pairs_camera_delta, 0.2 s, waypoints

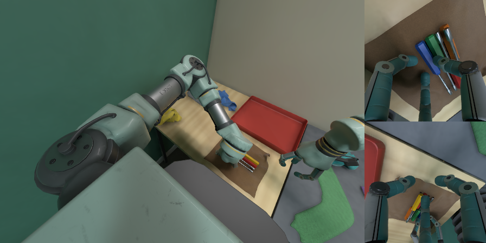R 435 176 480, 1 64 77, -75 51 -42, 40, tips 0 -28 147, 24 14 147, -24 14 146. L 225 167 592, 24 41 88, 64 -75 17, 31, tips 0 24 146, 20 -12 146, -20 -11 147. Base. Camera 589, 0 -64 -77

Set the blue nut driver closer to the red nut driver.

R: position x=+0 y=+0 z=+0 grip=+1 thumb thumb_x=+0 thumb_y=+0 thumb_z=+0 index index_x=+0 index_y=+0 index_z=+0 middle middle_x=-1 middle_y=+1 middle_z=+1 | L: position x=+1 y=+3 z=+5 grip=-1 index index_x=+0 index_y=+0 index_z=+0 middle middle_x=+0 middle_y=+0 middle_z=+0 | base forward=+0 left=+0 turn_left=+0.0
